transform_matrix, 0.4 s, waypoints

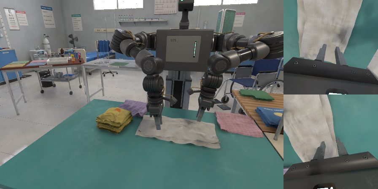R 581 -100 857, -2 16 -99, 100 -8 -3, 36. L 476 96 858, 0 -16 -99, -100 7 -1, 29. Base. Camera 1242 -55 1277, -91 -18 -37, -19 98 0
right matrix: 0.083 0.996 -0.017 0.581 0.984 -0.079 0.162 -0.100 0.160 -0.030 -0.987 0.857; gripper: 0.036
left matrix: -0.075 -0.997 -0.003 0.476 -0.984 0.074 -0.162 0.096 0.162 -0.009 -0.987 0.858; gripper: 0.029
base: 0.000 0.000 0.000

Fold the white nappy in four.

right matrix: 0.081 0.997 -0.011 0.579 0.986 -0.078 0.149 -0.041 0.148 -0.023 -0.989 0.849
left matrix: -0.075 -0.997 -0.001 0.425 -0.988 0.074 -0.138 0.043 0.138 -0.010 -0.990 0.851; gripper: 0.032
